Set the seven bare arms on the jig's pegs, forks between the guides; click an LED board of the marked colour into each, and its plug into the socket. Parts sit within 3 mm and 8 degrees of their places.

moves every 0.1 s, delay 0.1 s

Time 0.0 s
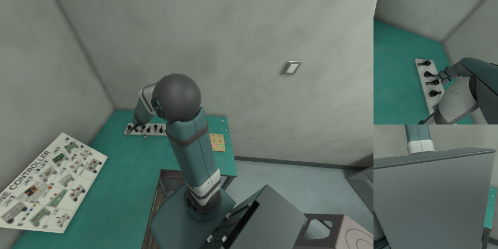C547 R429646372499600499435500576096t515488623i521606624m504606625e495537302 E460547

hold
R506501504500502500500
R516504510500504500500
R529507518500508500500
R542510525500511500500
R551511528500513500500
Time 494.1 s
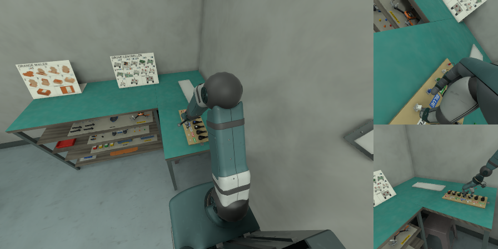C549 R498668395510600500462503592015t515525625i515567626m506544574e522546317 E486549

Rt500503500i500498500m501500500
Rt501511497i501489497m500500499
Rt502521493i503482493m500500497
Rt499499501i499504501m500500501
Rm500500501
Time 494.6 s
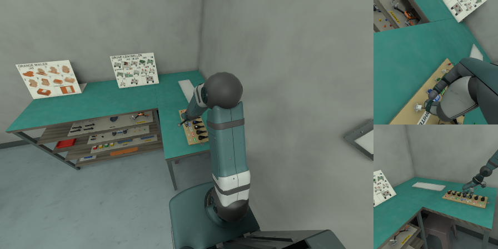C549 R498668395510600500462503592000t517540621i518551622m506544572e522546317 E486549

Ri498512503
Ri499505501
Rt500498500
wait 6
R500501500
R502509500
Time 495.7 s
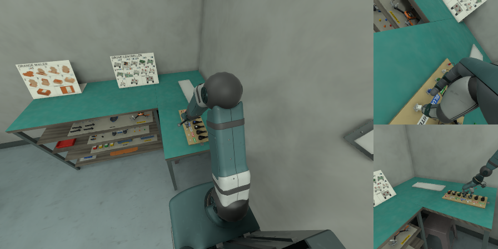C549 R498668395510600500462503592009t515529624i516564626m506544574e522546317 E486549

R503516501
R503512501
R501504500
hold
hold
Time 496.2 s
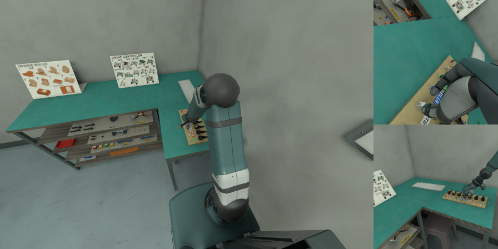C549 R499673396510600500462503592009t515529624i516564626m506544574e522548320 E486549

R502508501500497498500t500501500i499499500
R504514501500495496500t501507498i501493498m500500499
R504515501500496496500t500502500i500499500m500499500
R502511501500498498500t501509498i501492498m500500499
R501506500t501515495i502486495m500500497
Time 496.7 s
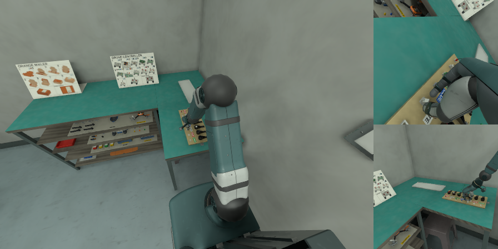C549 R500678396514599501457505590004t515533624i516561625m506543574e521551324 E486549

Rt500498500i500501500m500500501
Rt499494502i499505502
Rt499493502i498506502m500500502
Rt500500501i500501500
Rt500505500i500495500
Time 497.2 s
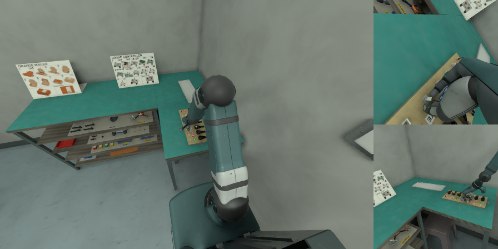C549 R501679396514599501457505590005t515532624i515561625m506543574e521551324 E486549

R500501500t500506500i500495500
Rt500505500
Rt500505500i501495500
Rt500502499i500498499
Rt501505498i501494498m500500498
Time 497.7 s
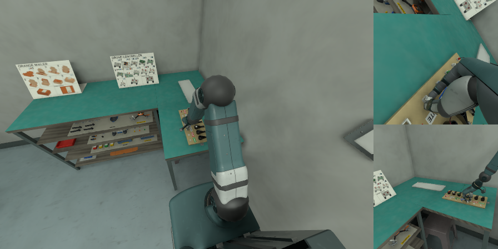C549 R501679396514599501457505590000t515537625i516556626m506544574e521551324 E486549

Rt501508497i501492497m500500497
Rm500500497
Rm500500497
Rm500500497
R501500500501502502500m500500497
R501501500501504503500m500500497
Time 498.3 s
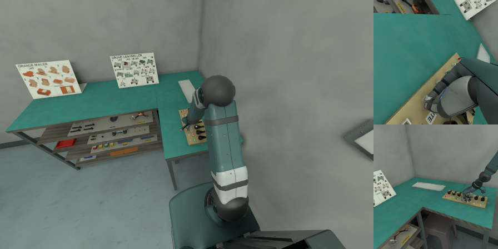C549 R501679396514599501457505590000t515538624i516556625m506544569e521551324 E486549

R501500500501505504500
R500500500501505504500m500500497
R500500499501506504500
R500500499501506505500
R499500499501506505500m500500497
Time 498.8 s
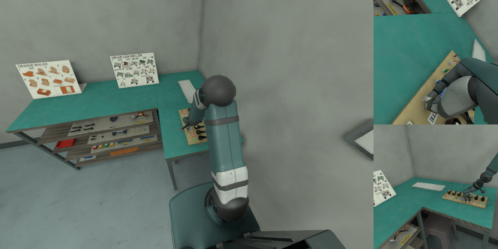C549 R501679396508600502465501594000t514538624i516555625m506544566e521551324 E486549

R499500499501505504500
R499500500500505504500
R499500500500504503500
R499501499500502502500
hold
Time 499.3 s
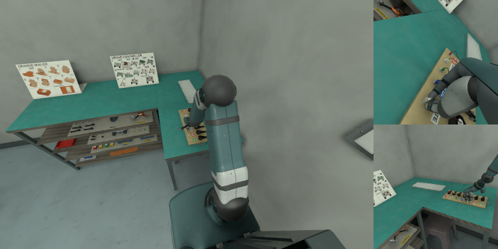C549 R500679396500600503474498597000t514538624i516555625m506544563e522551324 E486549

R499502500t503508498m500501499
hold
hold
R500501500499497498500
R500500501499495496500
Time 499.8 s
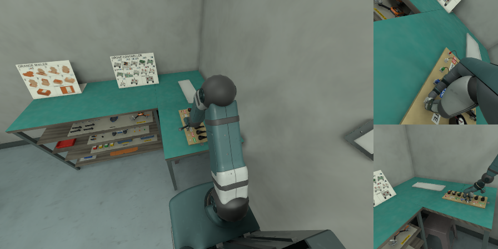C549 R500679396500600503475498597000t513538624i516555625m507545562e522551324 E486549

R500500501499496496500
hold
hold
R500500500500500500500t503506498i501495498
Rt501502499i500498499
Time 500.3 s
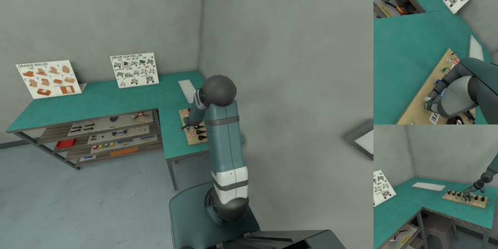C549 R500679396504600501470500595000t514538624i516556625m507545562e522551324 E486549

Rt500499500i500501500
Rt500497500i500503500
Rt500495500i500505500
Ri499504500
Ri499503500m500499503
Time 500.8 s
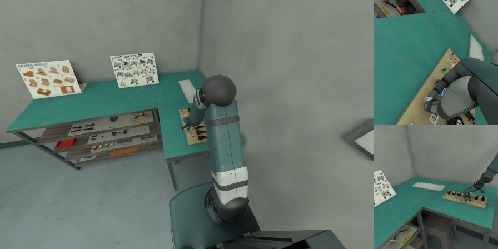C549 R500679396504600501470500595003t514534624i516559625m507545562e522551324 E486549

Rm500499504
Ri500501500m500499508
hold
Rm500500504
Rm500500502
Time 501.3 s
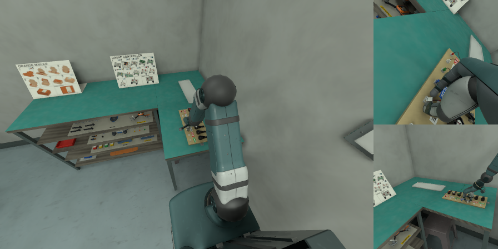C549 R500679396504600501470500595005t514532624i515562625m507544569e522551324 E486549

R500500500500499499500m500500502
R500500501499494496500
R500499502499490492500m500500502
R500499501499492494500m500500502
hold
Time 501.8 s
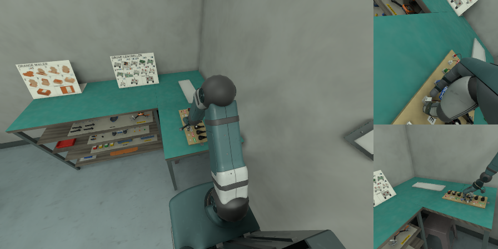C549 R501679396511599501461503592005t515532624i516562625m507543572e521551324 E486549

hold
Rt500505500i500495500
hold
R499499501t501505500i501495500
Rt501504500i501495500
